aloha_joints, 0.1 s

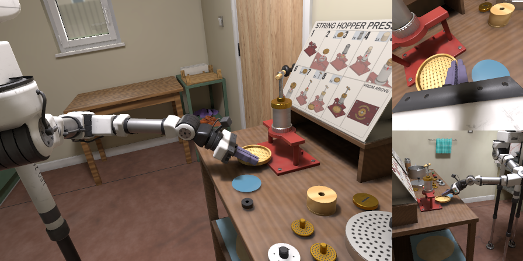R joints -101 74 103 117 117 29 -7, 740 214 41, 82 -21 -54, -26 -96 -2, 3. Torso joints 672. Base. Camera 593 -474 467, -2 92 -40, 99 -5 -15
[-1.765, 1.288, 1.789, 2.046, 2.036, 0.514, -0.115, 0.03, 0.672, 0.000, 0.000, 0.000]

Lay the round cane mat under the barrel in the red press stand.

[-1.752, 1.284, 1.786, 2.031, 2.032, 0.510, -0.112, 0.00, 0.672, 0.000, 0.000, 0.000]
